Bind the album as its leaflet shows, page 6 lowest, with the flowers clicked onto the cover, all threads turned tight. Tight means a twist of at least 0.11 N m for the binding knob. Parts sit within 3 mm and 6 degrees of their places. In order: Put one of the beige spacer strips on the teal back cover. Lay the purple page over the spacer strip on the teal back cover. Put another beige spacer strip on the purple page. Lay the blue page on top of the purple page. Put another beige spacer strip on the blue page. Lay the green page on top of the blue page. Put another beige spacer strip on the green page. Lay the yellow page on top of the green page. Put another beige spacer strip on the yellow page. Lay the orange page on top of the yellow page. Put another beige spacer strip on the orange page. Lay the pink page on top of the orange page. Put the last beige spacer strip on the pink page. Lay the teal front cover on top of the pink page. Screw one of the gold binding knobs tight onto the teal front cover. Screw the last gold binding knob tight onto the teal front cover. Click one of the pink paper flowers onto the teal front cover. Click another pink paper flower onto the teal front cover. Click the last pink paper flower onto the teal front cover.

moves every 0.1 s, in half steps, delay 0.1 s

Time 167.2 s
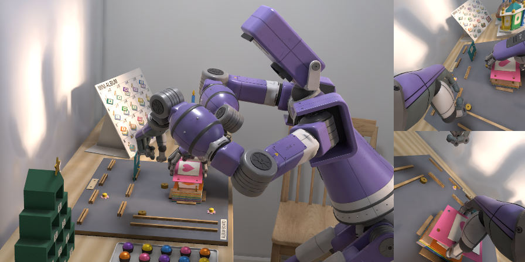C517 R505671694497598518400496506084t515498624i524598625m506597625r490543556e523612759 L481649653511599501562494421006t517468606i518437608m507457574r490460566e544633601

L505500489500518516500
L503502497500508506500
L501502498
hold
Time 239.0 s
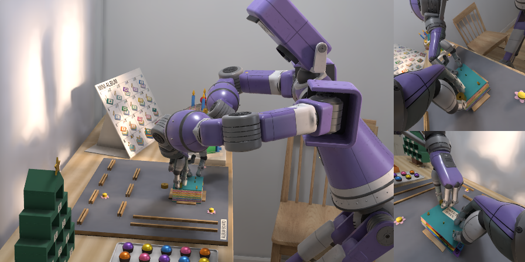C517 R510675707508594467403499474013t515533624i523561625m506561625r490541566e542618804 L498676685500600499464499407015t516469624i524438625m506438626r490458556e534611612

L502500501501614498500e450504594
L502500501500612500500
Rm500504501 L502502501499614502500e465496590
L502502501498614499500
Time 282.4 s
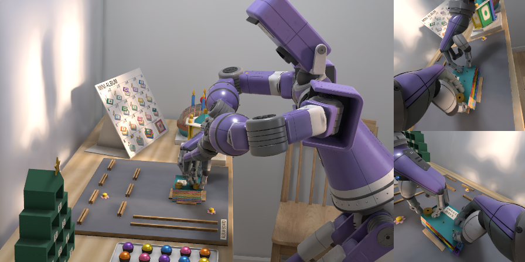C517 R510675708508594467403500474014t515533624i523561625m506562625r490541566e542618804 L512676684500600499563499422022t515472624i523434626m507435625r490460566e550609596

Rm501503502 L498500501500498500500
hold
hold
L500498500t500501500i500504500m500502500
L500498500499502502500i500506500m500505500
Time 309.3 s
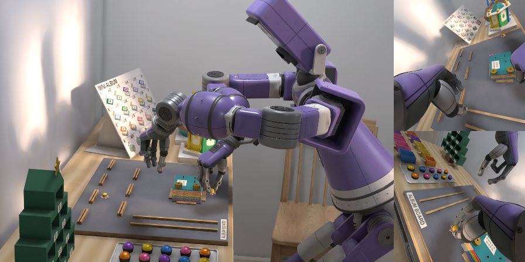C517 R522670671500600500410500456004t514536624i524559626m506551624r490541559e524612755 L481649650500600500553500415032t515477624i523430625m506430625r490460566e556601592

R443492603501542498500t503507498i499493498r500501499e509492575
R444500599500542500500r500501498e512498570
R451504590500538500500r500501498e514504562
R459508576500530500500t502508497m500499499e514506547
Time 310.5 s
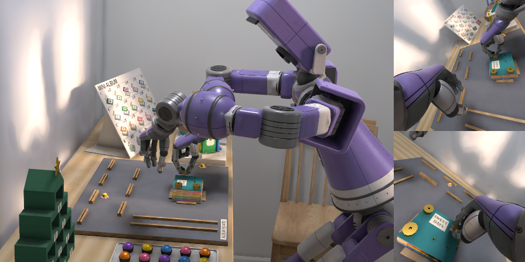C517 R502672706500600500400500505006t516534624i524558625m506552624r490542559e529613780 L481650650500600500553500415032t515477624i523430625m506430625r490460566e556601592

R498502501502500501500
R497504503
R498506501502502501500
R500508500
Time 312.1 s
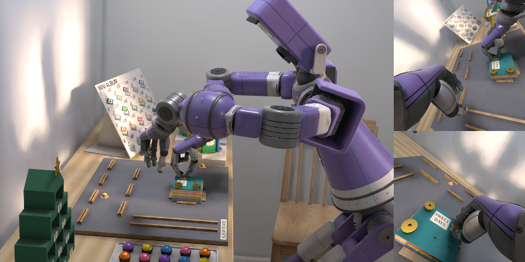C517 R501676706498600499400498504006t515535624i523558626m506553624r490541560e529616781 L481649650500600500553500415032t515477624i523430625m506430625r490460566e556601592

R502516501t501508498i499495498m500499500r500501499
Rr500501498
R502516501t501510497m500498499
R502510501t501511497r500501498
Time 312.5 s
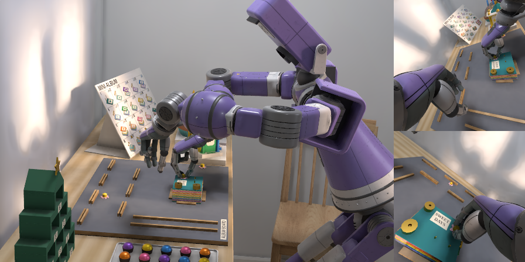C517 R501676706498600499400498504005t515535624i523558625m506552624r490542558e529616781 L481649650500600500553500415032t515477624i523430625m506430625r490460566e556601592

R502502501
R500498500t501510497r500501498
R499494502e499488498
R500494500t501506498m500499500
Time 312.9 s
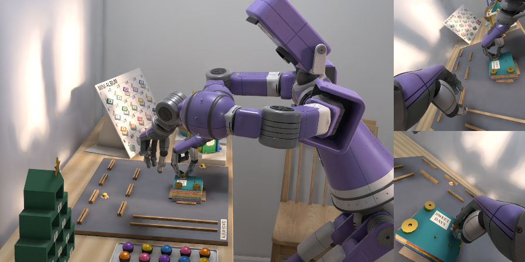C517 R501676707499600499400499504004t514536624i523559625m506552624r490543556e529616781 L481650650500600500553500415032t515477624i523430625m506430625r490460566e556601592

R500496500r500499501
hold
Rm500501500
Rt501505499i500496499 Lt500497500i500502500m500503500
R500502500t500502500i500498500m500500501 Li500501500m500502500
Rt500499500i500501500m500500501 L501502504t501489498i500505499m500506498r500499498
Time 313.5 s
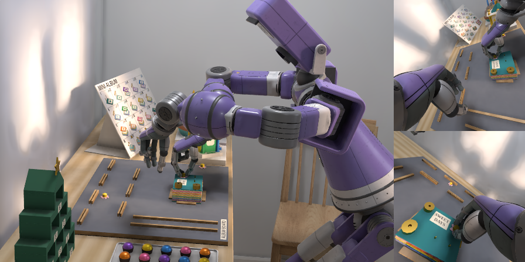C517 R502675707499600499400499504005t515536624i524559625m506552624r490543557e529614781 L481649650500600500553500415031t515476624i523430625m506430625r490460566e556601592

R500504500t500499500i499501500m500501500 L509506527t500497500i500503500m500502500r500500501
R500502500t500498499i499502499m500502499 L520514555t500492498i500504499m500505499r500500499
R500488500t500498500i500503500m500503500 L527520582498498499500t499503501i500500501m500500501r500500501
R499470502t500494500i500506500m500509501r500500501 L533524600t500495499i500502500m500503499e471488521
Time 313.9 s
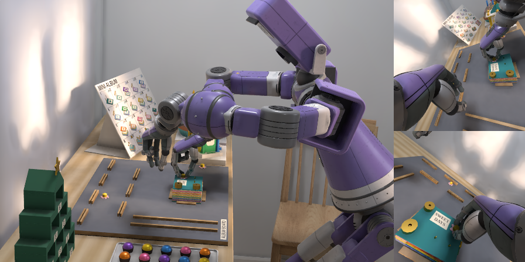C517 R502676707499600499400499504008t514534624i523561626m506553624r490543557e529615781 L483651656500600500553500415020t515469623i523434625m506435625r490460566e555601593

R499454518500498500500m500511501r500498505 L537526614t500504501i500500501m500498500e461484531
R500444539500494500500t501496500i500502500m500509501r500499505 L540528619502498501500e451484543
R500440570500492500500r500499506 L542528621i500499500m500498501e444484553
R497442595501490498500m500502500r500499505 L540528621500498500500
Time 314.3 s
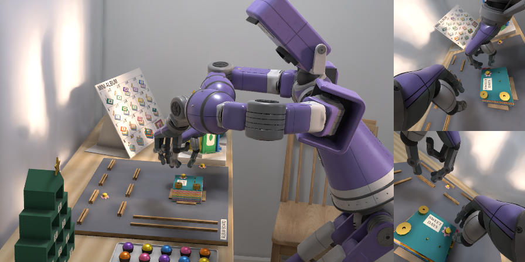C517 R501667710499600499400499502021t514528624i523566626m506563625r490541561e531610786 L491657679500600499554499416020t515470624i524435626m506435625r490460566e546598600

R496442605501488498500 L538526618500496500500
R497444609501486498500e583472599 L539528616
R499442610500486500500e594472596 L540528619502498501500
R500442608500488500500 L539528616
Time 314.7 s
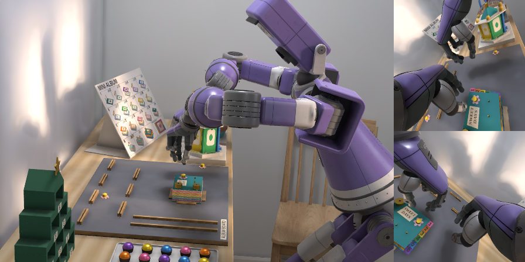C517 R501654733499600500400499493022t515528624i523565626m506565625r490540566e546603808 L500663705500600499555499417022t515472624i523434625m506434625r490460566e533596615

R497442609501488498500 L540528619502496501500e448514606
R496444605501488498500 L538526618
R498450597500488500500 L539528616
R497454586500488500500e563496528 L537526614500498500500
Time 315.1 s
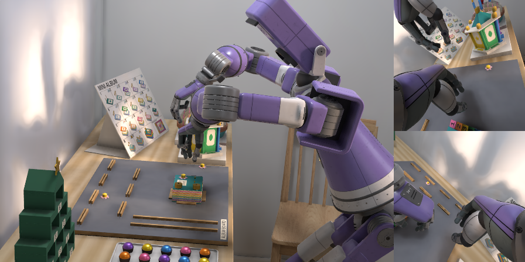C517 R500642756500600499401500484022t515528624i523565626m506565625r490540566e566601824 L508669731500600499557500418022t515472624i523434625m506434625r490460566e522600638

R497462574501490498500 L536524605
R497466564502492501500 L533524598500498500500
R501476550502494501500 L528524580
R500480537500496500500 L522522564501498502500e506520568
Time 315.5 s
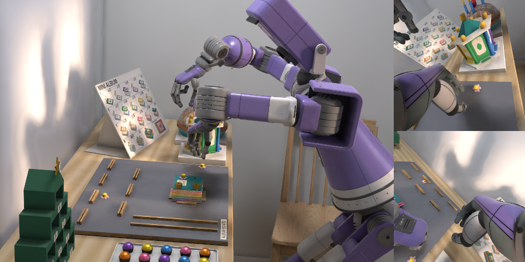C517 R500633772500600500403500476022t515528624i523565626m506565625r490540566e578601829 L516674755500600499558499418022t515472624i523434625m506434625r490460566e518606662

R499488520 L512530541
L505534518e504534518
L501524504e501530498
hold
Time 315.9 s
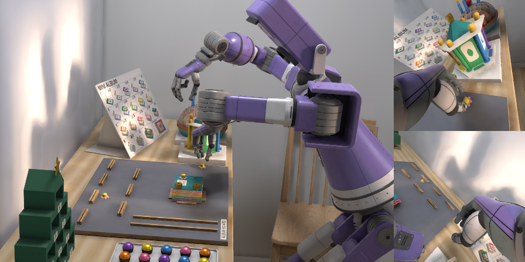C517 R500630778500600499403500475022t515528624i523565626m506565625r490540566e580601830 L519680764500600499559499419022t515472624i523434625m506434625r490460566e520612673

hold
hold
L496506499501498498500
L494512498
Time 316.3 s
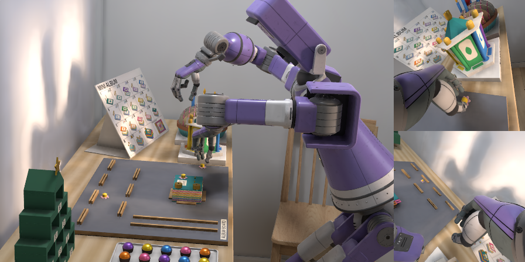C517 R500630778500600500403500475022t515528624i523565626m506565625r490540566e580601830 L519682764500600500559500419022t515472624i523434625m506434625r490460566e520613673

L496518499
L500520500
L500520500
L500514500
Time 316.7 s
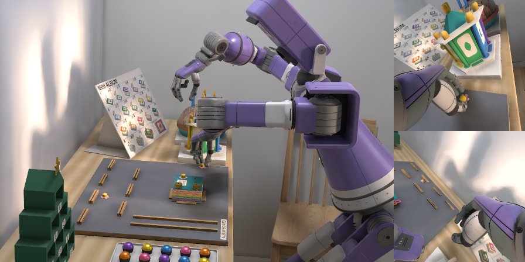C517 R500630778500600500403500475022t515528624i523565626m506565625r490540566e580601830 L519686764500600500559499419022t515472624i523434625m506434625r490460566e520616673

hold
L500502500
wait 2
Lt500495500i500505500m500505500
hold
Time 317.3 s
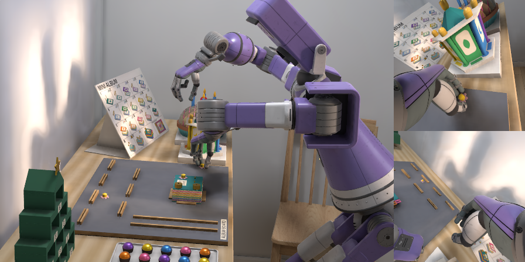C517 R500630777500600500403500475022t515528624i523565626m506565625r490540566e580601830 L518687764500600500559499419022t515472624i523434625m506434625r490460566e520617673

Li500505500m500505500
Lt500497500i500505500m500505500
Lt500497500i500505500m500505500
Lt500497500i500505500m500505500
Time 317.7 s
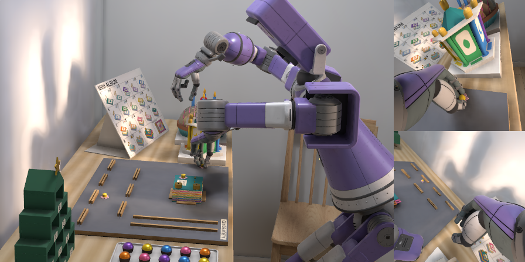C517 R500630777500600500403500475022t515528624i523565626m506565625r490540566e580601830 L518687764500600500559500419011t515467624i524440625m506440626r490460566e520617673

Lt500499500i500501500m500501499
Lt500495498i500502499m500503498r500500499
Lt501490497i499503498m500504497r500500497
Lt501489497i499504498m500505498
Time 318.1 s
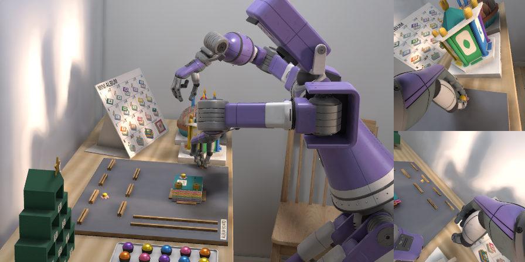C517 R500630777500600500403500475022t515528624i523565626m506565625r490540566e580601830 L518687764500600500559500419009t515467625i524443626m506442625r490460566e520617673

L500492500t501493498i499505498r500500497
L501476498t501496499m500501500r500500497
R502508486500498500500 L498464483
R500522461500496500500 L495462457500502500500r500500497e492466454
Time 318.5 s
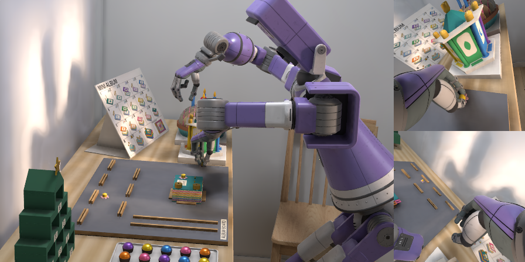C517 R500630778500600500403500475022t515528624i523565626m506565625r490540566e580601830 L519685764500600500559500419006t515464624i524442625m506445624r490459562e520616672

R499536434500494500500 L490466429500506500500e491462425
R499548411500492500500 L486470405500508500500e496466401
R500554401500490500500 L484472390500508500500t502494498r500499498e504470385
R502552403500492500500 L487476389501510498500t502493498i499506498m500502499e515470384
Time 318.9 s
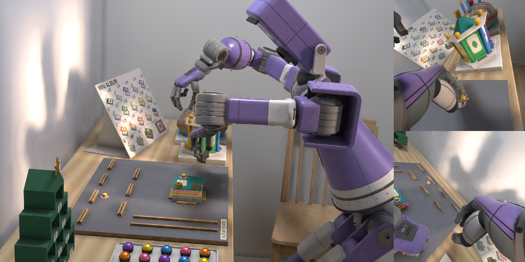C517 R500637765500600500404500471022t515528624i523565626m506565625r490540566e573601827 L517677750500600500556500417006t515465624i524442625m506445624r490459559e518609657

R502546416500492500500 L486476391499510498500t502492498e524468382
R502542426500492500500e444504470 L486476391498508499500m500503499r500499499e534468391
R500532440 L488476399500508500500i498507498e540470397
R501524452500496500500 L488478408500508500500e544470408
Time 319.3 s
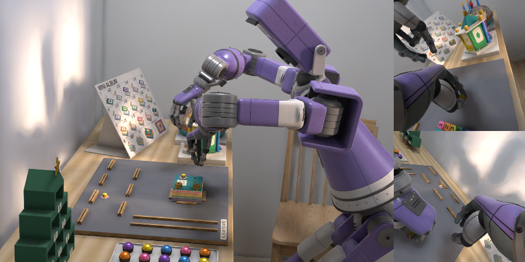C517 R500648746501600500406500465022t515528624i523565626m506565625r490540566e560602821 L514672726500600500551500414005t515464624i525442625m506445624r490458557e523603632

R502520469 L491486419499506498500r499499499
L491490433498506499500
R499502498 L494508453
L496524476
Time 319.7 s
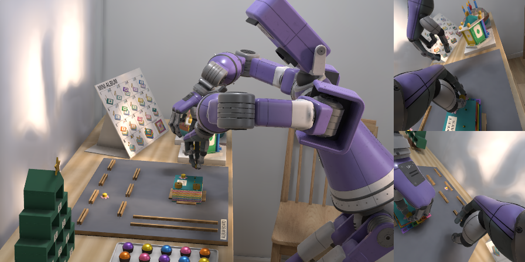C517 R500651739501600500407501463022t515528624i523565626m506565625r490540566e555603817 L512668708500600500546500411005t515465624i524443625m506446624r489457556e532599615

L498526491
L499514498t503491497
hold
hold
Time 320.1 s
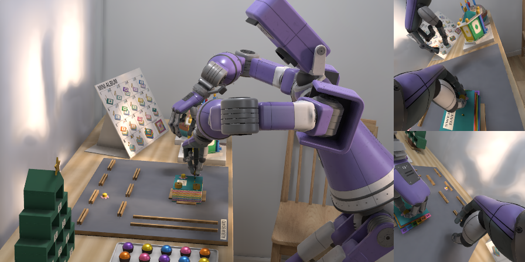C517 R500651739501600500407501463022t515528624i523565626m506565625r490540566e555603817 L511672705500600500546500411005t515465624i524443625m506446624r489457556e534601613

hold
L496502501503508497500t501495499i499506498m500501500
L493504502504514493500r501500501
L493506502504510495500
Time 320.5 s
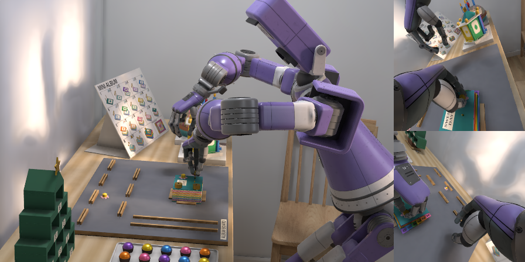C517 R500651739501600500407500463022t515528624i523565626m506565625r490540566e555603817 L511672705501600500544500410005t516465624i524442626m506446624r489457556e534601613

L498506501i498505498m500500499
L500508500
L500508500
L500508500
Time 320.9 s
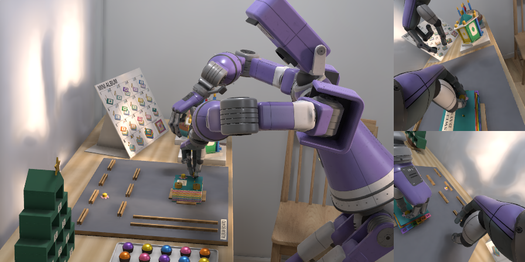C517 R500651739501600500407500463022t515528624i523565626m506565625r490540566e555603817 L510674705504600502540500408006t515465624i524443625m506446624r490457557e533601613

L500506500
L500504500
hold
hold
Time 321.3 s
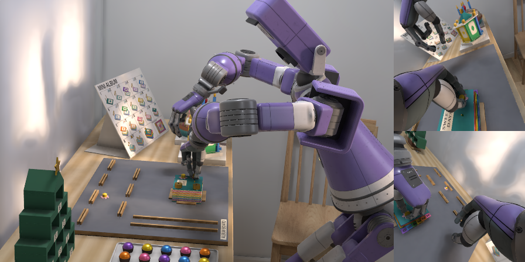C517 R500651739501600500407500463022t515528624i523565626m506565625r490540566e555603817 L510675705503600502540500408006t515465624i523442625m506445624r490457557e533602613

hold
Re502494501 L498506499499500496500e495490509
L498510499496502491500e492492514
L498514499498502493500e492498512
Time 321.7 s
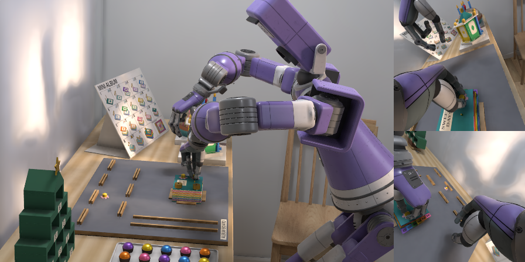C517 R500651739500600500407500463022t515528624i523565626m506565625r490540566e555603817 L510675705505600501539499408006t515465624i523442625m506445624r490457557e533601614

L500516500e497510503
L501514498t502492498m500499502e497508503
Re502498501 L501518498t500491497m500501501e498508501
R499502502 Lt500490497
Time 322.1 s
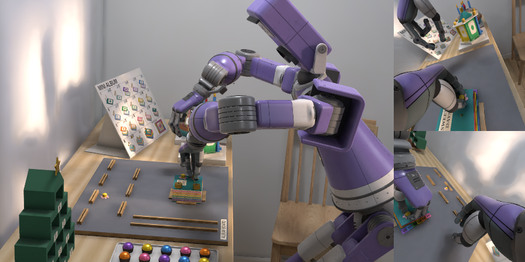C517 R501652738501600500407501463022t515528624i523565626m506565625r490540566e555603817 L510676706507600501539498408006t515466624i523443625m506447623r490457557e532601615

L501516496m500501500r499500499
R500504500500500500500 L503510497
L501502496
L501498496
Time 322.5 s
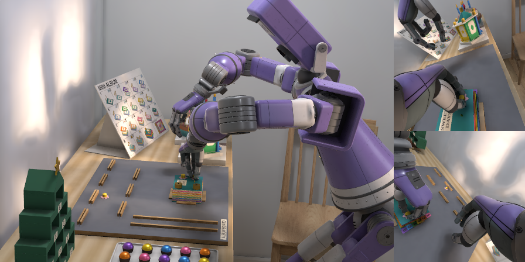C517 R500651739500600500407500463022t515528624i523565626m506565625r490540566e555602817 L510676706508600501539498408006t515466624i523443625m506447623r489457556e532601615

L501494498
L500494500i499507498m500502499
hold
L500498500
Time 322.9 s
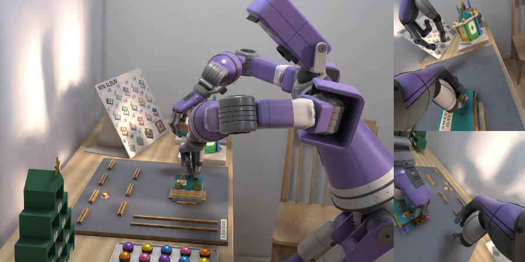C517 R500651739500600500407500463022t515528624i523565626m506565625r490540566e555602817 L510675705508600501539497408005t515465624i524443625m506446624r489457556e532601615

hold
Lt501494498i499505498
L500502500t500498500i500502500m500501500
Lt500501500i500499500m500499500
L500504500t500501500i500498500m500498500
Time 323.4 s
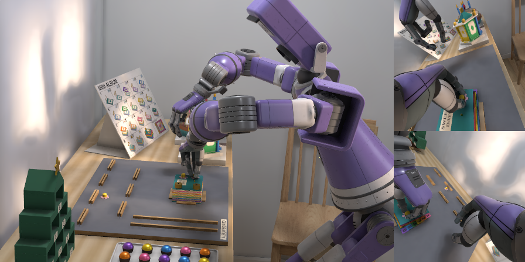C517 R500651739500600500407500463022t515528624i523565626m506565625r490540566e555602817 L510675705508600501539498408006t514466624i524443626m506446624r489457556e532601615

L500502500t500501500i500498500m500498500
L500488500t500502500i500497500m500497500
L499468498t500505500i500494500m500493501r500501502
L489454478500498500500i500494500m500492501r500501505
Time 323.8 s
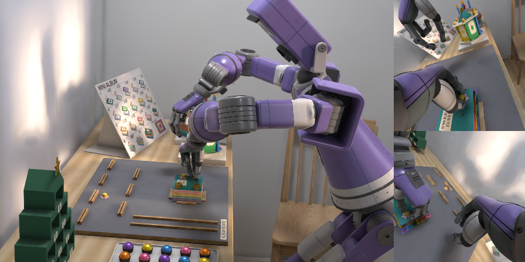C517 R500651739500600500407500463022t515528624i523565626m506565625r490540566e555602817 L510675705508600501539497408010t514467624i524440626m506444624r489457556e533600615

L475450454499496502500m500493501r501503506
L460454425499494504500r501502507
L450460403499492504500t501501500e555490442
L445462392499492504500r500500503
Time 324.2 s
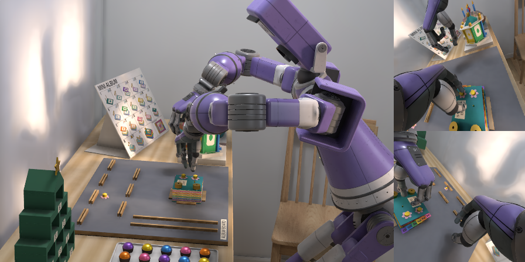C517 R500651739500600500407500463022t515528624i523565626m506565625r490540566e555602817 L505665696506600501541498409022t514472624i524434626m506435625r490460562e539597607

L443462391499492504500
L443462391499492504500r500500501
L448466401499492504500
L452470410497492503500e526500482
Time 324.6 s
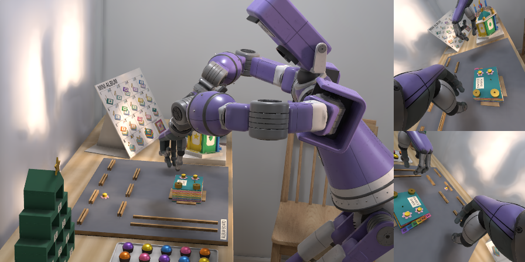C517 R500651739500600500407500463022t515528624i523565626m506565625r490540566e555602817 L493656672503600501547499412022t515472624i524434626m506435625r490460565e551598596

L456472418497492503500e517492490
L465476432
L473482447499496502500
L484490469
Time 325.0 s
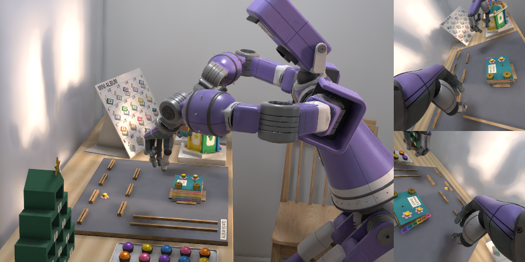C517 R500651739500600500407500463022t515528624i523565626m506565625r490540566e555603817 L484650655501600500551500414022t515472624i524434626m506435625r490460566e555598593

L494498490
hold
hold
hold
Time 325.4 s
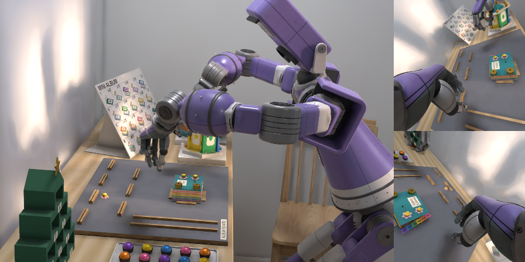C517 R500651739500600500407500463022t515528624i523565626m506565625r490540566e555603817 L481649651500600500552500415022t515472624i524434626m506435625r490460566e556598593

R498498499 L500498500
Re500502500 Le500506500
R500498500e499510502 Le498516499
Re499516502 L500500500e500520500
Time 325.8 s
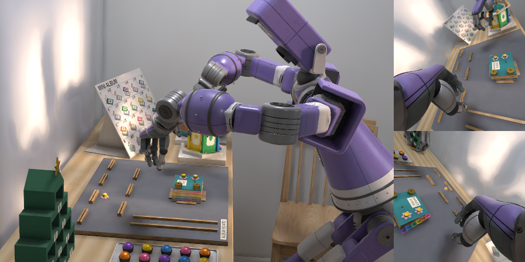C517 R500651739500600500407500463022t515528624i523565626m506565625r490540566e555603817 L481649651500600500552500415022t515472624i524434626m506435625r490460566e556599593

Re498520501 Le498524499
Re498520501 Le500524500
Re498520501 Le498526499
Re498520499 Le498526499
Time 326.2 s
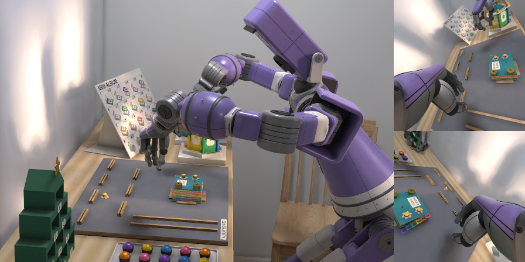C517 R500651739500600500407500463022t515528624i523565626m506565625r490540566e554607817 L481649651500600500552500415022t515472624i524434626m506435625r490460566e556603593

Re498520499 Le498526499
R500500500e496522499 L500500500e498528501
R500500500e496520499 L500500500e496524501
R500500500e498516499 Le498518499
